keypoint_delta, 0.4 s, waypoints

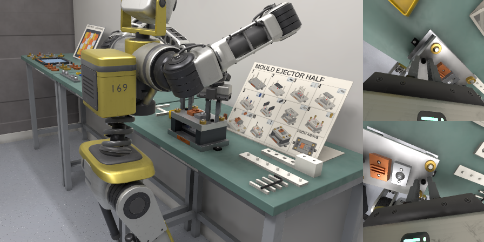R 124 380 1188, 0 100 0, 93 0 -36, 21. L 35 381 1314, 1 100 0, 89 -1 -45, 21. Base. Camera 488, 1 32 95, 100 -4 0

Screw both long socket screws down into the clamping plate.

R500501500508499486492499512 L501500501488500513508500485 B500500500
